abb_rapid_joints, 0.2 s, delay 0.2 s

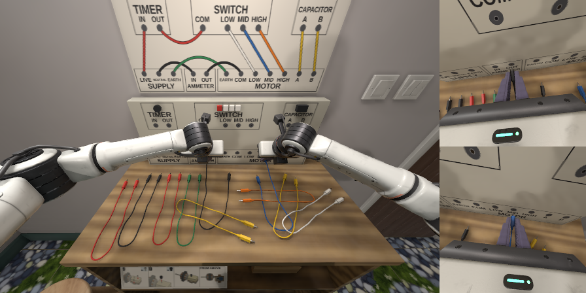R joints 69 39 -67 101 -137 79 -124, 630 -181 938, 64 1 -77, 2 -100 0, 12. L joints 82 21 -84 93 -135 81 -106, 628 61 940, 64 1 -77, 1 -100 0, 12. Torso joints 337. Base. Head 1 35. Camera 158 1 1323, 82 1 -57, 2 -100 0
T_ROB_R: MoveAbsJ [69.1,39.0,-67.1,101.1,-137.2,79.0,-124.0], vmax, fine, tool0;
T_ROB_R: g_MoveTo 12.1;
T_ROB_L: MoveAbsJ [82.4,21.4,-84.3,92.6,-135.1,80.5,-106.4], vmax, fine, tool0;
T_ROB_L: g_MoveTo 12.1;
Set_torso [337.0];
Set_base [0.0,0.0,0.0];
Set_head [0.9,34.9];

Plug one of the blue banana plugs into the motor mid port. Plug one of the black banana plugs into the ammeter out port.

T_ROB_R: g_MoveTo 0.0;
T_ROB_L: MoveAbsJ [82.4,20.8,-84.3,91.0,-134.9,79.8,-107.1], vmax, fine, tool0;
T_ROB_L: g_MoveTo 0.0;
Set_base [0.1,0.0,0.0];
